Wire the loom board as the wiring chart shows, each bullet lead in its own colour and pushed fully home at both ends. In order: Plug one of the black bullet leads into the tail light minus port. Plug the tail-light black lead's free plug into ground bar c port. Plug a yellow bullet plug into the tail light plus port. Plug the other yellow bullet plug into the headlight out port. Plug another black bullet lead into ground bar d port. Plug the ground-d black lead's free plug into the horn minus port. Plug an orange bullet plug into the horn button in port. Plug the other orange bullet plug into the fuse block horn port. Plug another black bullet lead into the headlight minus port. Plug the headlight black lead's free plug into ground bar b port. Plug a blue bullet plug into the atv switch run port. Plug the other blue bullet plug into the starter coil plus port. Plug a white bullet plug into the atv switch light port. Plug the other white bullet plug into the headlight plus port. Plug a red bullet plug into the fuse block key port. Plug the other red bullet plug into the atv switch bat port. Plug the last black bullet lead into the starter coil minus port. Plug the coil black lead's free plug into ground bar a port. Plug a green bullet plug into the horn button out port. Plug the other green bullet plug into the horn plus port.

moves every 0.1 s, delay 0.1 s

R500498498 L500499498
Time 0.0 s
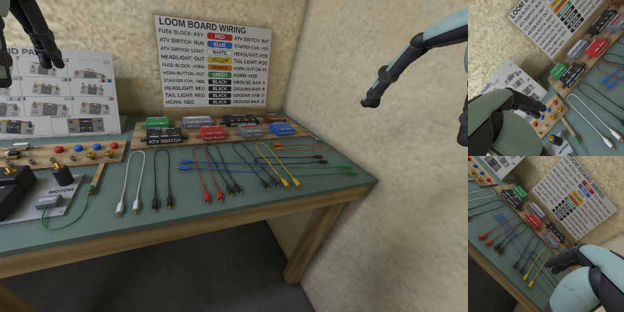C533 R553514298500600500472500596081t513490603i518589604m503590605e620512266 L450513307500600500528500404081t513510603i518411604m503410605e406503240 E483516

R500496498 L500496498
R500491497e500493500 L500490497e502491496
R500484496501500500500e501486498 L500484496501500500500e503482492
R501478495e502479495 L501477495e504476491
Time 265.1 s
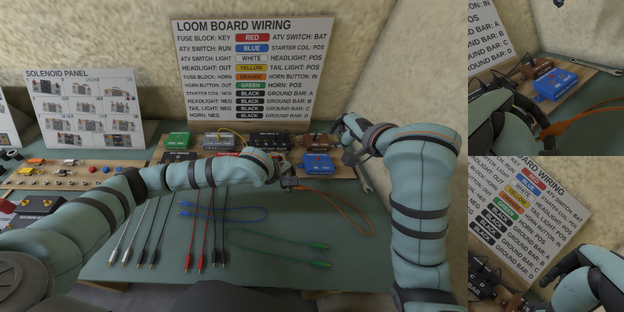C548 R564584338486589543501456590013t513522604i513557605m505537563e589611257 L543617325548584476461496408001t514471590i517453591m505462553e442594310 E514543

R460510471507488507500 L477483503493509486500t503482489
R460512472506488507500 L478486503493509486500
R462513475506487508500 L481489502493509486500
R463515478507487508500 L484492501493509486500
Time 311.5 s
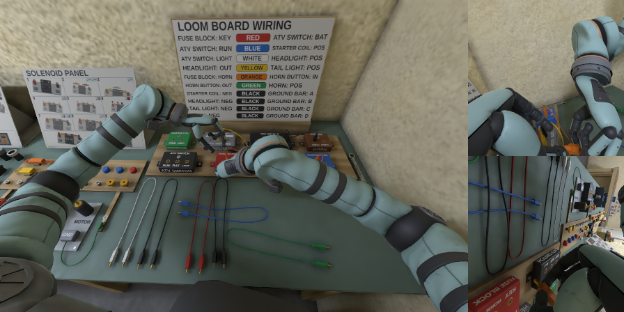C548 R498608336498569572404520479000t515529590i516547591m505538552e585588281 L491593341542580457409536478012t512479605i513444605m505463563e408585302 E514543

R500499499504491496500 L502507495499505496500
hold
hold
hold
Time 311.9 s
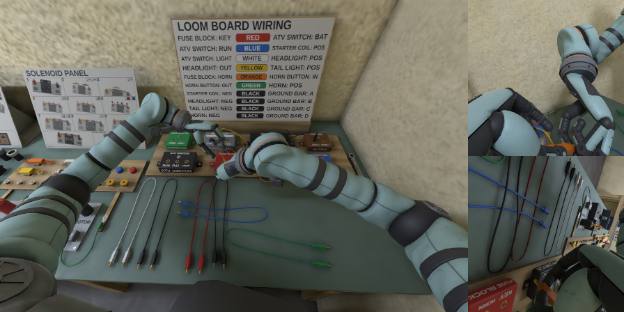C548 R498609336492565575410527467000t515529590i516547591m505538552e585586282 L492596340544576452411542486012t512479605i513444605m505463563e411589301 E514543

L501499499
R502499498 L501499499
hold
hold
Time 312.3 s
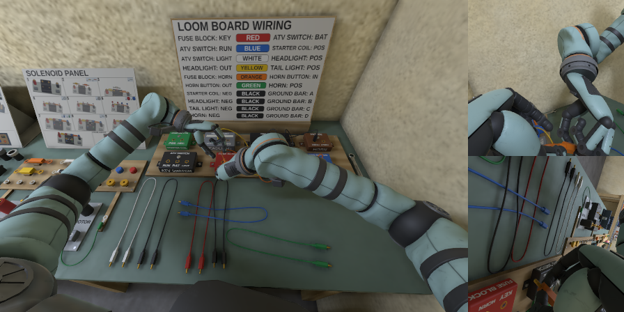C548 R498609336492565575410527467000t515529590i516547591m505538552e586586282 L492596340544576452410542486012t512479605i513444605m505463563e411588302 E514543

R501498499
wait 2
L504506497499498501500
L508513495497496501500
L509513494498497501500
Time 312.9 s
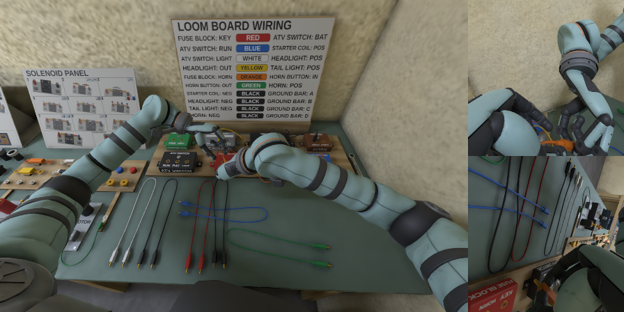C548 R498609336492565575410527467000t515529590i516547591m505538552e586586282 L493598339544576452410541483012t512479605i513444605m505463563e411589301 E514543

L507510494
L505507494
L505505495m500500499
L503503496
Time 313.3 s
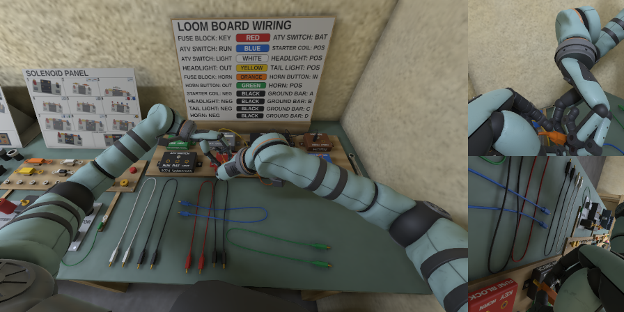C548 R498609336492565575410527467000t515529590i516547591m505538552e586586282 L495603337544575452411541481012t512479605i513444605m505463563e411592299 E514543

hold
L501499498m500500501
hold
Lt500497500i500502500
L501498497t500495500i500504500
